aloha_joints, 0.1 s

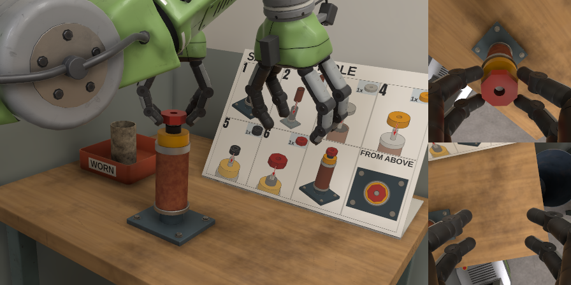R joints 19 -17 95 43 134 129 -137, 539 -356 1093, 29 -10 -95, -31 -95 0, 60, tips 19 -38 147, 18 38 146, -18 38 146, -18 -38 146. L joints -35 51 15 46 60 -148 -141, 572 -142 1059, 0 1 -100, 56 -83 -1, 36, tips 19 26 146, 18 -26 146, -18 -25 146, -18 25 146. Torso joints 783. Camera -69 -513 1268, 86 40 -32, 43 -90 5
[-0.606, 0.896, 0.260, 0.809, 1.043, -2.581, -2.466, 0.28, 0.019, 0.026, 0.146, 0.018, -0.026, 0.146, -0.018, -0.025, 0.146, -0.018, 0.025, 0.146, 0.334, -0.292, 1.652, 0.753, 2.338, 2.252, -2.393, 0.48, 0.019, -0.038, 0.147, 0.018, 0.038, 0.146, -0.018, 0.038, 0.146, -0.018, -0.038, 0.146, 0.783]

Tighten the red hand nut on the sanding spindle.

[-0.607, 0.890, 0.278, 0.790, 1.032, -2.568, -2.363, 0.31, 0.018, 0.028, 0.146, 0.018, -0.028, 0.146, -0.018, -0.028, 0.146, -0.018, 0.028, 0.146, 0.335, -0.292, 1.652, 0.753, 2.338, 2.252, -2.394, 0.48, 0.019, -0.038, 0.147, 0.018, 0.039, 0.146, -0.018, 0.038, 0.146, -0.018, -0.038, 0.146, 0.783]
